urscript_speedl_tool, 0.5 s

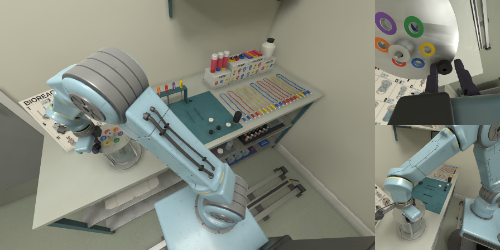R -370 519 324, 0 100 0, 15 0 -99, 31. Base. Camera 710, 0 78 63, 100 0 0

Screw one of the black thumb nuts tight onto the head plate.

speedl(in_tool([-0.008, -0.007, 0.000, 0.01, 0.00, -0.47]), a=5)
rq_move(126)
set_base([0.000, 0.000, 0.000])
